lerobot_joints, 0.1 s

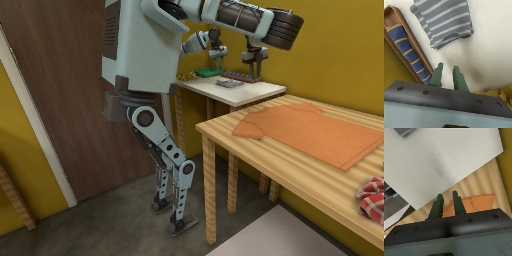R joints 76 51 -72 116 61 -87 -8, 447 -233 902, 18 1 -98, 92 -35 17, 23. L joints 61 18 -47 96 37 -104 -76, 512 111 890, 19 -2 -98, -80 58 -17, 25. Torso joints 476. Base. Camera -351 -909 1127, 46 77 -44, 84 -54 -6
{"right_j1.pos": 75.7, "right_j2.pos": 50.8, "right_j3.pos": -71.7, "right_j4.pos": 116.2, "right_j5.pos": 60.9, "right_j6.pos": -87.3, "right_j7.pos": -7.6, "right_grip.pos": 21, "left_j1.pos": 60.9, "left_j2.pos": 17.9, "left_j3.pos": -47.5, "left_j4.pos": 96.4, "left_j5.pos": 37.2, "left_j6.pos": -104.3, "left_j7.pos": -75.8, "left_grip.pos": 22, "t1.pos": 475.7, "forward.pos": 0.0, "left.pos": 0.0, "turn_left.pos": 0.0}

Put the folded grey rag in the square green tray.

{"right_j1.pos": 75.7, "right_j2.pos": 50.8, "right_j3.pos": -71.7, "right_j4.pos": 116.3, "right_j5.pos": 60.9, "right_j6.pos": -87.3, "right_j7.pos": -7.6, "right_grip.pos": 21, "left_j1.pos": 63.6, "left_j2.pos": 14.4, "left_j3.pos": -51.1, "left_j4.pos": 93.0, "left_j5.pos": 38.4, "left_j6.pos": -104.9, "left_j7.pos": -81.1, "left_grip.pos": 22, "t1.pos": 475.7, "forward.pos": 0.2, "left.pos": 0.1, "turn_left.pos": 0.0}
